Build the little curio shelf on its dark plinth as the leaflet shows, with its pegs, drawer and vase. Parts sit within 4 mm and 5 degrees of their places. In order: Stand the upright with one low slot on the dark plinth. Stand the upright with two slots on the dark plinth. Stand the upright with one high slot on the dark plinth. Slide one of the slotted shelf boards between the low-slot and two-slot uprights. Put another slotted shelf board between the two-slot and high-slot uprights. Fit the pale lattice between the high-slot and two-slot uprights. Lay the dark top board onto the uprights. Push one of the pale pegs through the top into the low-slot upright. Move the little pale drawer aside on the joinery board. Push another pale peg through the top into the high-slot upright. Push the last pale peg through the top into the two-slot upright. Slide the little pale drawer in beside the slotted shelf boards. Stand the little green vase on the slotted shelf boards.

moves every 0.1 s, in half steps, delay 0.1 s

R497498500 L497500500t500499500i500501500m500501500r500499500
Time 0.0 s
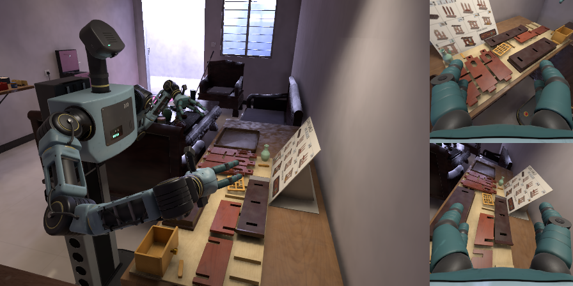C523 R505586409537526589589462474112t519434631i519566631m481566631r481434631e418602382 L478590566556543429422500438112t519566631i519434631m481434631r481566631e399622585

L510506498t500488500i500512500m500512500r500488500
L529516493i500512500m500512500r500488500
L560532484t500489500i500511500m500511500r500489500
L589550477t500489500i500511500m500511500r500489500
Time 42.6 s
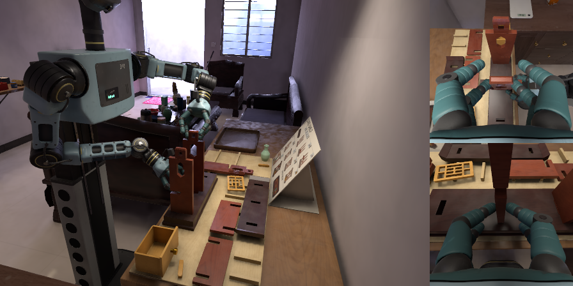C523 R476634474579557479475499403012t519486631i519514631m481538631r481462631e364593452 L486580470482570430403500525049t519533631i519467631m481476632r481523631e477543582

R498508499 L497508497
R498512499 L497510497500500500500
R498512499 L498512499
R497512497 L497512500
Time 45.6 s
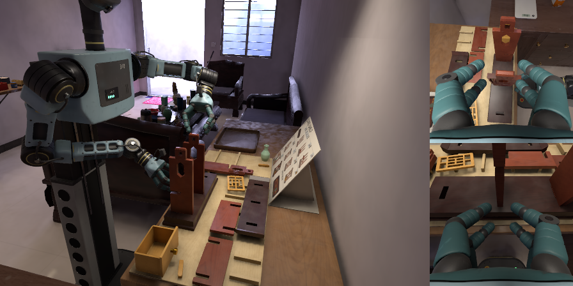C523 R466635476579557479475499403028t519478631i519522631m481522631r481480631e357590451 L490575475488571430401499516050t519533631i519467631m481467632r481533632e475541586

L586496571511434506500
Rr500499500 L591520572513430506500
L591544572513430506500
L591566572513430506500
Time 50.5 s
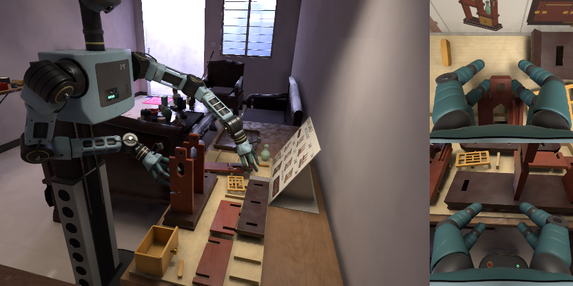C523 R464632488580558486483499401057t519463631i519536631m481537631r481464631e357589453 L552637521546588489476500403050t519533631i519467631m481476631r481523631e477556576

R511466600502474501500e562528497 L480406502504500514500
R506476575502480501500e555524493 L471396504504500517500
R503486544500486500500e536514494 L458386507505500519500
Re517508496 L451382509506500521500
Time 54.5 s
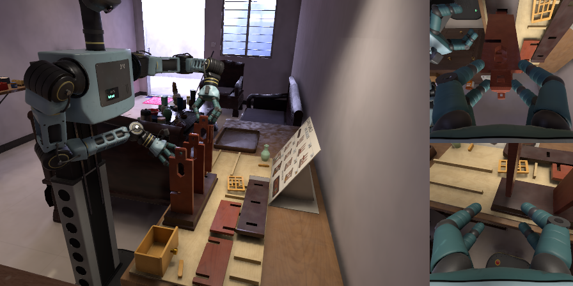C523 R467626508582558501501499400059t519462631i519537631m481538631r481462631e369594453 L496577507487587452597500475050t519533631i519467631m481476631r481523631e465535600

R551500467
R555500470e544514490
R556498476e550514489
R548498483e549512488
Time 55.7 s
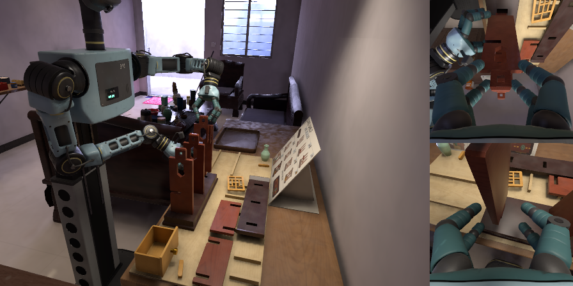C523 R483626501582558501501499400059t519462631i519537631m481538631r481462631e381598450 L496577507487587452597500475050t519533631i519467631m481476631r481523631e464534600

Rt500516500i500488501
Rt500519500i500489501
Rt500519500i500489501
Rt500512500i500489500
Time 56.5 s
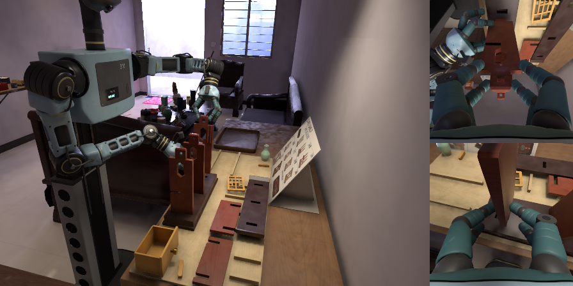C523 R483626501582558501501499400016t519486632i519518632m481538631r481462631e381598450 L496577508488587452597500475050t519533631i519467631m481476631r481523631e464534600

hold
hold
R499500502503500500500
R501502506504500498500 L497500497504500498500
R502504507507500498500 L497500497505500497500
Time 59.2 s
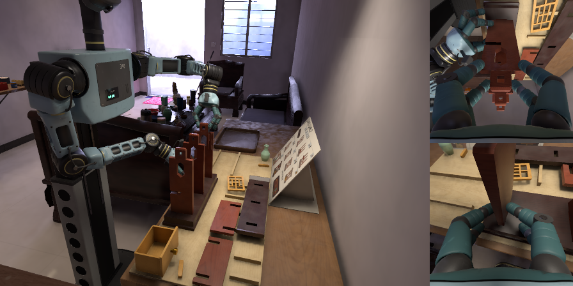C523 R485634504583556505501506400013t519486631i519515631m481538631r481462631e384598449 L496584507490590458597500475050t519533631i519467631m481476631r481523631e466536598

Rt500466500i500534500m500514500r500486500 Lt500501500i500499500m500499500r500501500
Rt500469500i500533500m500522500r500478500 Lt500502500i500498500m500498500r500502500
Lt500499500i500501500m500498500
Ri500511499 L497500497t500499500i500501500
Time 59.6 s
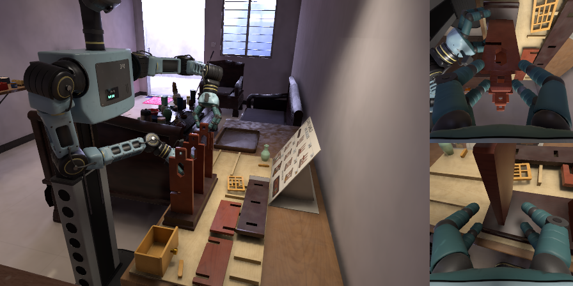C523 R485634504583556505501506400073t519454632i519543632m481545632r481455632e384598449 L496585507490590458597500475052t519534631i519466631m481474631r481525631e466536598

hold
Rt500499500
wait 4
Lr500500499
hold
hold
hold
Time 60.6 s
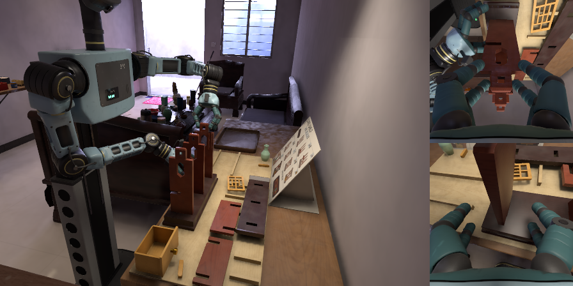C523 R485634504583556505501506400092t519446631i519554631m481554631r481446631e384598449 L496585507490590458597500475050t519533631i519467631m481473631r481526631e466536598

hold
Lr500500501
R497498500
R487498503 L497492500
R474498507 L497484500
R451500509 L497470503m500495500r500504500
R433500512 L498460506r500507500
R424500492493496499500e453498472 L498460506m500495500
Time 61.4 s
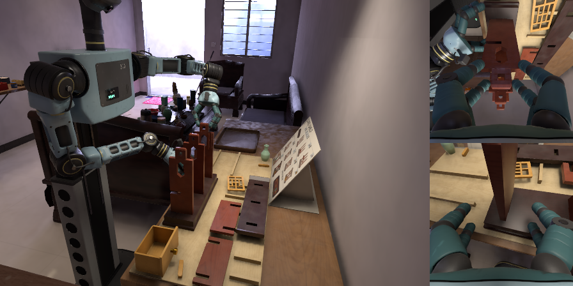C523 R481634506583556505501506400092t519446631i519554631m481554631r481446631e381598449 L496583507490590458597500475050t519533631i519467631m481473631r481526631e466536598

R421504464486492499500 L499466504
R426508426474486500500 L499478502
R432510397466484498500
R433512380460480498500e451484387
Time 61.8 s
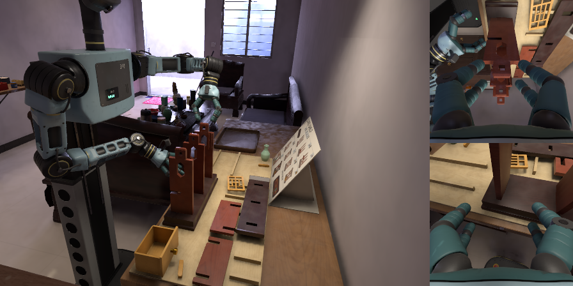C523 R468635501583556504506499400092t519446631i519554631m481554631r481446631e372598441 L496577509490590458597500476050t519533631i519467631m481468631r481532631e466534598

R434512373457480498500e454474379
R435512371457480498500e461464377
R438510371457480498500
R447502373454478496500
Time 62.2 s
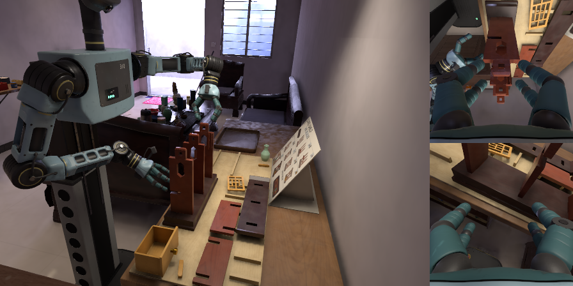C523 R457637480583556501518476404092t519446631i519554631m481554631r481446631e364594421 L496576509490590458597500475050t519533631i519467631m481468631r481532631e466534598

R457490373454476493500
R469476374452474492500
R478466373451474491500e504418382
R486458375449474489500
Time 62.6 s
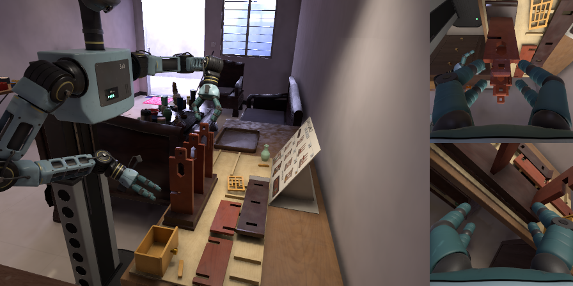C523 R449636459585553499529452417092t519446631i519554631m481554631r481446631e360583401 L496576509490590458597500475050t519533631i519467631m481468631r481532631e466534598

R492454377451474488500
R513444384450476485500
R535436394453478482500
R559426403453482479500
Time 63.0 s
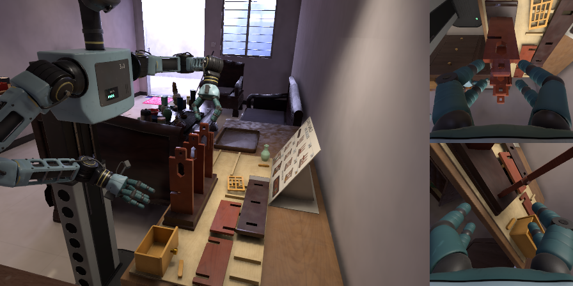C523 R448628438588547498537429440092t519446631i519554631m481554631r481446631e363567382 L496576508490590458597500475050t519533631i519467631m481468631r481532631e466534598

R571418411454484475500
R579412420458488473500
R584408429463492472500
R590404442469498472500
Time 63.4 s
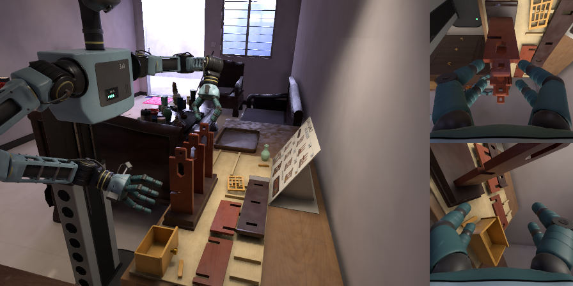C523 R460614422594535497531412466092t519446631i519554631m481554631r481446631e370554372 L496576508490590458597500475050t519533631i519467631m481468631r481532631e466534598

R592400451473502473500
R594398458477504471500
R594396461479506472500
R590392463483508473500
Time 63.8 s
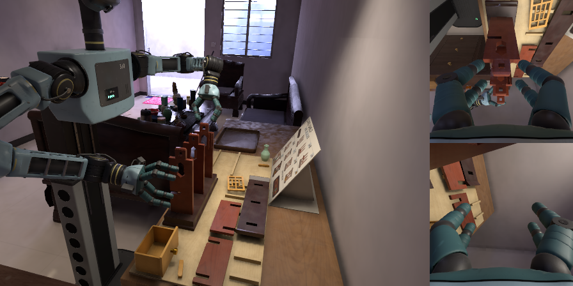C523 R476598412598518493517403482092t519446631i519554631m481554631r481446631e374550370 L496576508490590458597500475050t519533631i519467631m481468631r481532631e466534599

R588388466488510474500
R584384471489512475500e532540508
R581382474493514476500e541546510
R577384475495516481500e549548512
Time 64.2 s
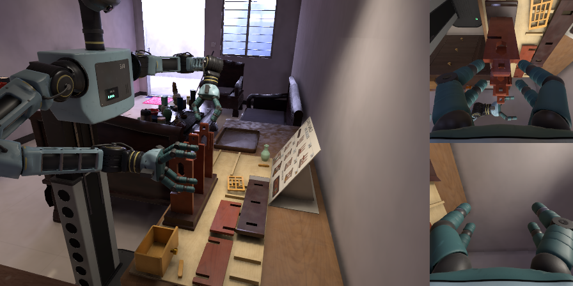C523 R492578406599503487501401490092t519446631i519554631m481554631r481446631e378555371 L496576508490590458597500475050t519533631i519467631m481468631r481532631e466534599

R576388474497518485500e560550516
R573396472499520489500e571546517
R569406466501524496500
R566424458503528505500
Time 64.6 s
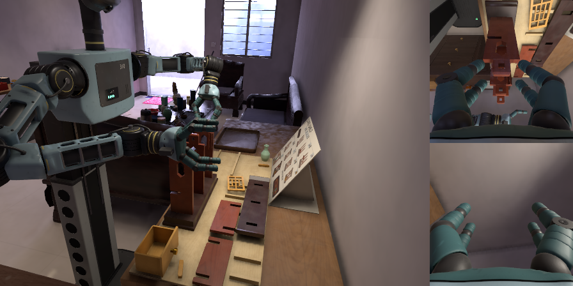C523 R505559401597492477491401493092t519446631i519554631m481554631r481446631e387562373 L496576508490590458597500475050t519533631i519467631m481468631r481532631e466534599

R562446450504530514500
R554476438505534525500
R547506427506540536500
R533538419509542546500
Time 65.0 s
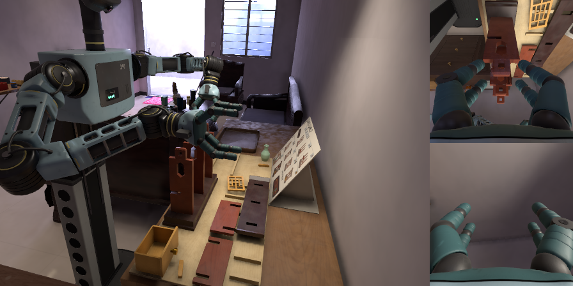C523 R516549392592498460495400493092t519446631i519554631m481554631r481446631e401566376 L496576508490590458597500475050t519533631i519467631m481468631r481532631e466534599

R522562417509540552500
R506584417510538557500e551492516
R496598419510536560500e545492514
R486608432512530561500
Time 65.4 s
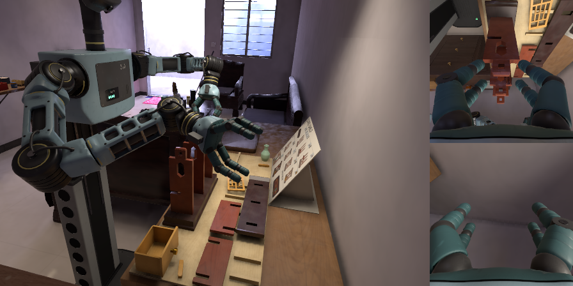C523 R521558377576525440521403487092t519446631i519554631m481554631r481446631e412566379 L496576509490590458597500475050t519533631i519467631m481468631r481532631e466534599

R479614447514524561500
R474620463518520564500
R471622476520516563500
R471622497523508560500
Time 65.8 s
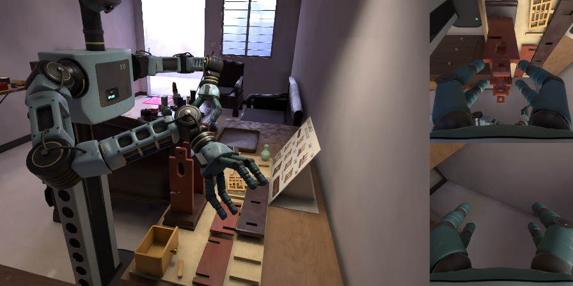C523 R518577366552553433551418474092t519446631i519554631m481554631r481446631e418566382 L496576508490590458597500475050t519533631i519467631m481468631r481532631e466534599

R473620517527500556500
R477616541532492552500
R481614557537488549500
R486608574538484545500
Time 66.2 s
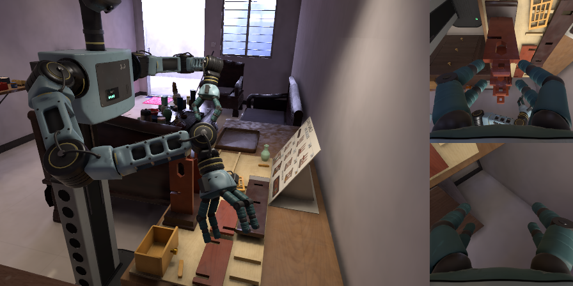C523 R514599367528576442574444463092t519446631i519554631m481554631r481446631e423568387 L496576508490590458597500475050t519533631i519467631m481468631r481532631e466534599

R488602586541480539500e534510538
R491590599543478533500
R494580611545476527500
R496572621548476524500
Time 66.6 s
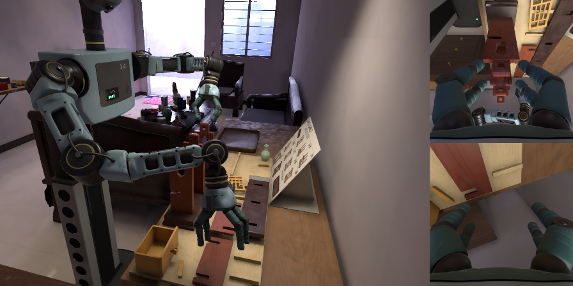C523 R512618382512592463589473463092t519446631i519554631m481554631r481446631e428571393 L496576509490590458597500475050t519533631i519467631m481468631r481532631e466534599

R498568622547476521500
R498558607541478516500
R498546584532482511500
R496528551521490507500
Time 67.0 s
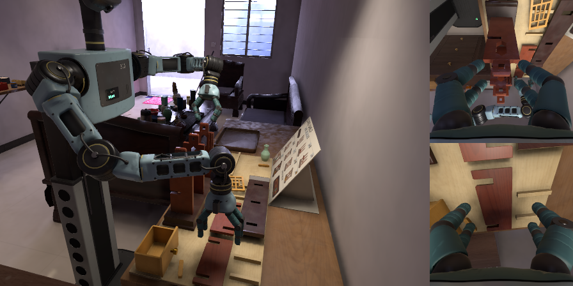C523 R511630403502600490596495471092t519446631i519554631m481554631r481446631e433573401 L496576509490590458597500475050t519533631i519467631m481468631r481532631e466534599

hold
R496502507504498501500
hold
hold
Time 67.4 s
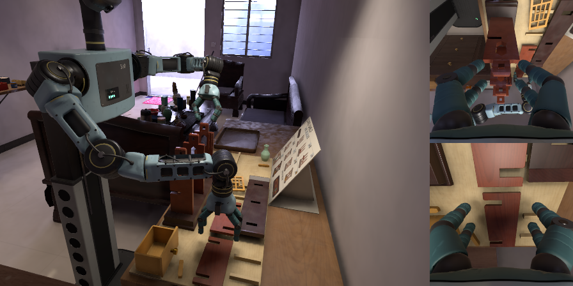C523 R511634410499600499597500476092t519446631i519554631m481554631r481446631e435574404 L496576509490590458597500475050t519533631i519467631m481468631r481532631e466534599

hold
R498514499
R497528497
R496544499
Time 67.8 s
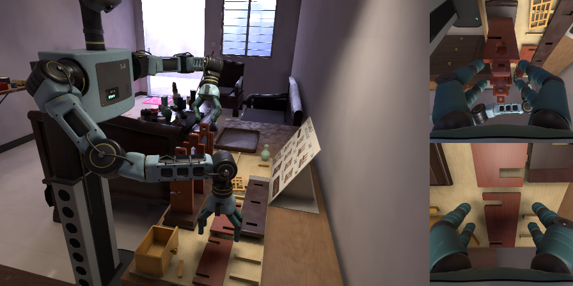C523 R511635409499600500597501476092t519446631i519554631m481554631r481446631e435574405 L496576509490590458597500475050t519533631i519467631m481468631r481532631e466534599

R496550499
R497548500
R497542500
R497532500
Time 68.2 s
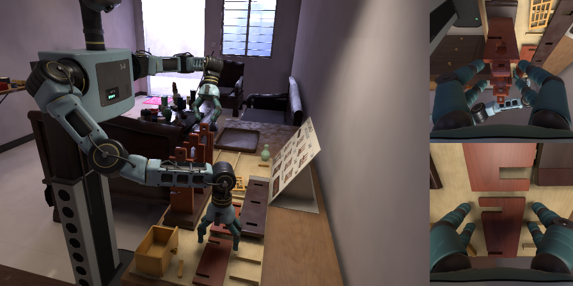C523 R511644409499600500597501476092t519446631i519554631m481554631r481446631e435575407 L496576509490590458597500475050t519533631i519467631m481468631r481532631e466534599

R497524500
hold
R497506497
hold
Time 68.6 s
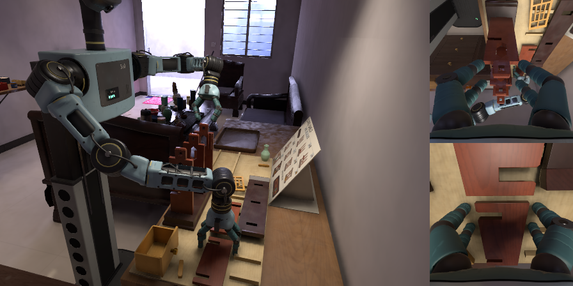C523 R511648409499600500597501476092t519446631i519554631m481554631r481446631e436575409 L496576509490590458597500475050t519533631i519467631m481468631r481532631e466534599

hold
hold
Rt500511500i500489500m500489500r500511500
Rt500512501i500481501m500482501r500518501
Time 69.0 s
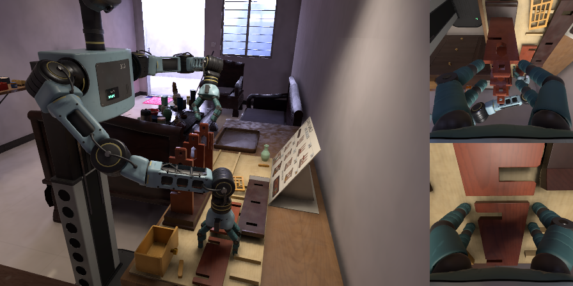C523 R511648409500600499597500476092t519446631i519554631m481554631r481446631e436575409 L496576509490590458597500475050t519533631i519467631m481468631r481532631e466534599

Rt500525499i500461497m500461497r500538497
Rt500534494i500448486m500448486r500551486
Rm500451486
Rt500529495i500453488m500454488r500546488
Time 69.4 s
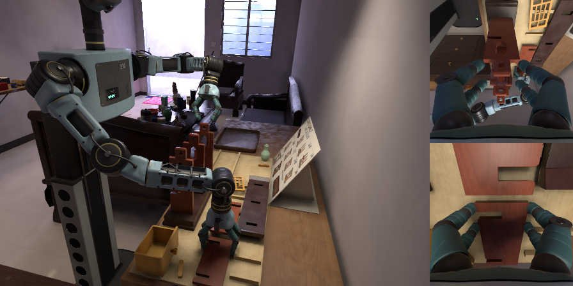C523 R511648409500600499597500476073t519456631i519545632m481545632r481456632e436575409 L496576509490590458597500475050t519533631i519467631m481468631r481532631e466534599

Rt500525497i500458491m500459491r500540491
Rt500521498i500463494m500464494r500535494
Rt500519498i500467495m500467495r500532495
Rt500518499i500469496m500469496r500529496
R496500499t500517499i500471496m500471496r500528496 L496498502t500495500i500505500m500505500r500495500
R496494499t500516500m500472497r500527497 L490490518
R496482499t500516499i500472497 L483478540t500495500i500505500r500495500
R497464497m500473497 L470462571t500499500i500501500m500501500r500498500
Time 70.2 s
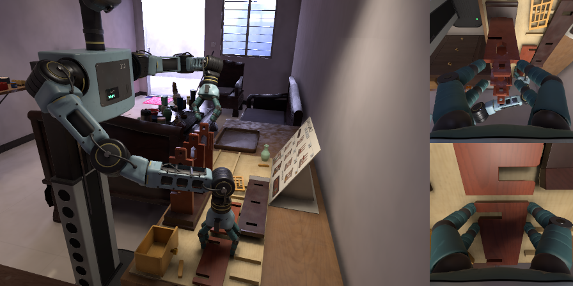C523 R511648409500600499597500476074t519455631i519546632m481546632r481456632e436576409 L496576509490590458597500475044t519530631i519470631m481471631r481530631e465534599

R494446492t500518499i500470496m500471496r500529496 L459452593t500493498i500510498m500510498r500490498
R489426475 L459452591t500498500i500503500m500502500r500498500
R484410453 L466462573t500494499i500509498m500509499r500491498
R481398435 L480476543t500501501i500498501m500498501r500502501
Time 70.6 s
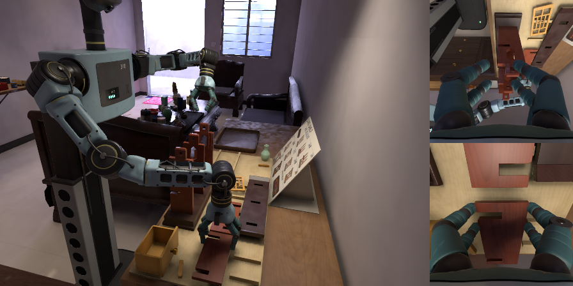C523 R510640408500600499597500476074t519455631i519545632m481545632r481455632e434575405 L491569523490590458597499476032t519524630i519476630m481477630r481523631e453531608

R480396424
R483410432 L496496505r500504501
R486430447
R490458468
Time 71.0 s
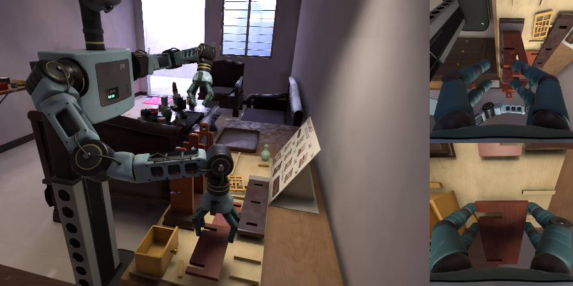C523 R508623396500600500597500476074t519455631i519545632m481545632r481455632e431572396 L489566528490590458597500476034t519525631i519475631m481476631r481524631e448530611

R493478486t500517499i500471496r500528496
hold
hold
Rm500472497
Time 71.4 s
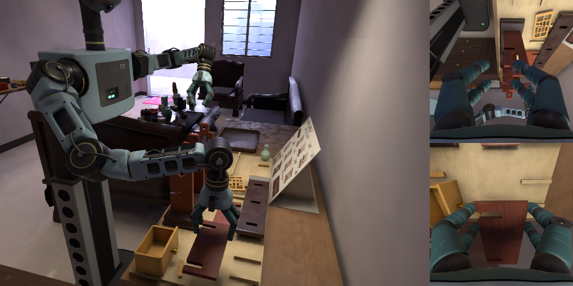C523 R507618392500600500597500476074t519455631i519545631m481545632r481455632e430570394 L488566529490590458597500475035t519525631i519474631m481475631r481525631e447530611

hold
B500500496
B501500485
B503500469
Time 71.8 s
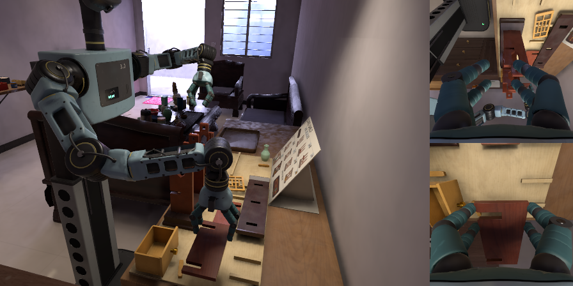C523 R506618392499600500597501475074t519455631i519545631m481545632r481455632e430570394 L489566528489590458597500475035t519525631i519474631m481475631r481525631e448530611

B505500454
B506500442
B506500434
B507500430
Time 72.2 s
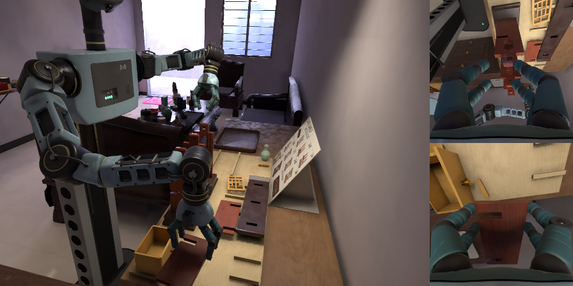C523 R492618375499600500592501461074t519455631i519545631m481545632r481455632e419570389 L495566512483590460592500461035t519525631i519474631m481475631r481525631e464530602

R494498501 B507500431
B506500436
B505500445
B504500458
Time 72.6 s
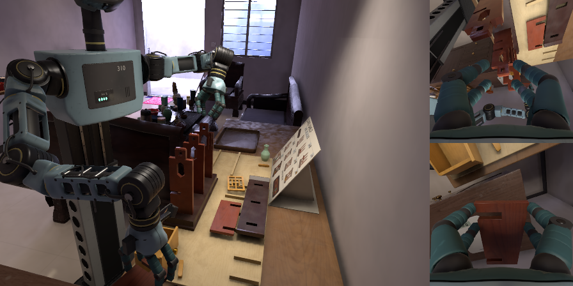C523 R468618355499600500583501444074t519455631i519545631m481545632r481455632e399570384 L498566489476590465582500443035t519525631i519474631m481475631r481525631e486530583

B502500473
B501500488
hold
hold
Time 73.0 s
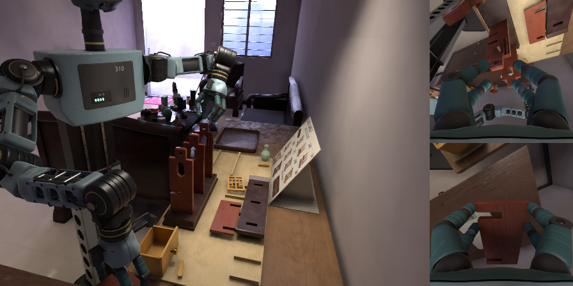C523 R458618350499600500578500438074t519455631i519545631m481545632r481455632e390570383 L498566481473590466578500437035t519525631i519474631m481475631r481525631e495530573

hold
hold
hold
hold
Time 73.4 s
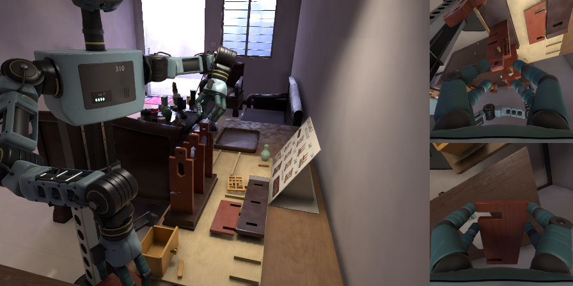C523 R459618350499600500579501438074t519455631i519545631m481545632r481455632e390570383 L499566482473590466578500438035t519525631i519474631m481475631r481525631e495530574

hold
Ri500472497m500473497r500527497
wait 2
R496496505496490502500 L489496504500510503500
R495494509491476505500 L479494506498522506500
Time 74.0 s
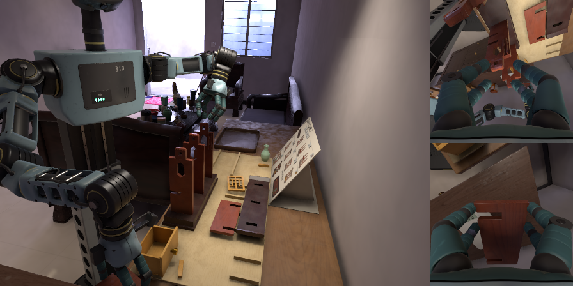C523 R459618350499600500579501438074t519455631i519545631m481545632r481455632e390570383 L498566482473590466578500437035t519525631i519474631m481475631r481525631e495530574

R494492516484458507500 L464488512494540513500
R495490522480444509500 L450480513490554518500
R499488530478434511500 L437470510485562524500
R502486535480430512500 L429460504479564529500
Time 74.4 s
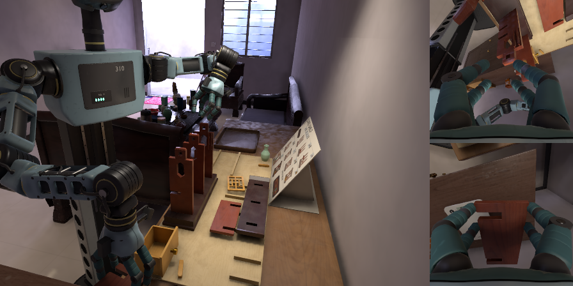C523 R458616352497599490592499460074t519455631i519545631m481545632r481455632e388570383 L492564483459586471561503421035t519525631i519474631m481475631r481525631e496530573

R510486542481428510500 L423450502472560534500
R516482547485426509500 L422440500468556539500
R524478556489424507500 L418432502467550543500
R529474563493424505500 L417424507466546547500
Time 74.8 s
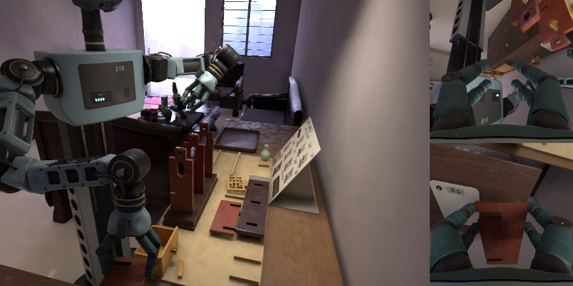C523 R461614359498597477600503503074t519455631i519545631m481545632r481455632e386570382 L479555484434572478529497404035t519525631i519474631m481475631r481525631e498531570

R534472569497422503500 L420420512466540550500
R534470572499424502500 L425416516470538553500
R533470574502424501500 L434410523473534555500
R530468574504426501500 L444406534476530558500
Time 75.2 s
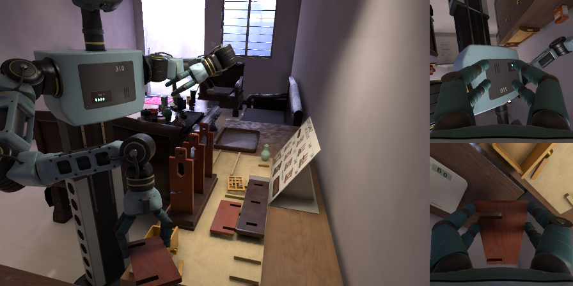C523 R467609371507597476588505547074t519455631i519545631m481545632r481455632e387569381 L465541486412546485508484402035t519525631i519474631m481475631r481525631e500532568

R526468573504426501500 L451402540479528560500
R520468573504426501500 L454402543480528562500
R511470571503426503500 L464402543482526563500
R505472566505426504500 L476404542486526564500
